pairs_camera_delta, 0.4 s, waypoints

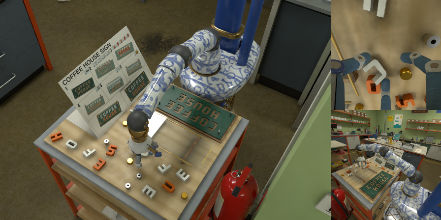R -96 186 1345, 0 58 81, -93 29 -22, 61, tips 0 -39 147, 33 19 147, -33 19 147. Base. Camera 1209, 1 -62 -79

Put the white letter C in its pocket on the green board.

position x=+0 y=+0 z=+0 rotation rx=-0.2 ry=-0.1 rz=-0.1 grip=-9 thumb thumb_x=+0 thumb_y=+7 thumb_z=+0 index index_x=+0 index_y=+0 index_z=+0 middle middle_x=+6 middle_y=-3 middle_z=+0 | base forward=+0 left=+0 turn_left=+0.0
